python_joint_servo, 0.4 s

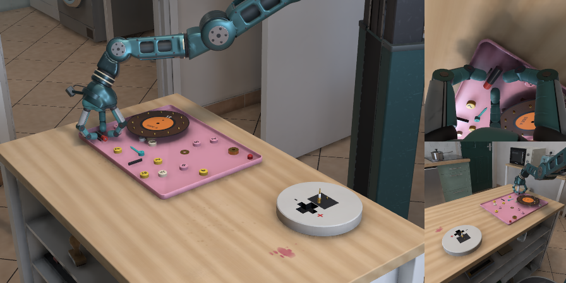R joints 6 50 38 25 -55 139, 686 -21 9, 0 0 -100, -89 -46 0, 32, tips 0 -26 137, 20 12 134, -20 12 134. Torso joints 640. Base. Camera 684 1746 860, -15 -88 -45, -98 18 -2
arm.servo_j([0.098, 0.876, 0.660, 0.438, -0.965, 2.423])
arm.gripper.move(0.032)
arm.move_thumb(0.000, -0.026, 0.137)
arm.move_index(0.020, 0.012, 0.134)
arm.move_middle(-0.020, 0.012, 0.134)
torso.move(0.640)
base.move(0.000, 0.000, 0.000)

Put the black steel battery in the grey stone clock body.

arm.servo_j([0.098, 0.877, 0.652, 0.439, -0.961, 2.420])
arm.gripper.move(0.035)
arm.move_thumb(0.000, -0.026, 0.136)
arm.move_index(0.022, 0.013, 0.136)
arm.move_middle(-0.022, 0.013, 0.136)
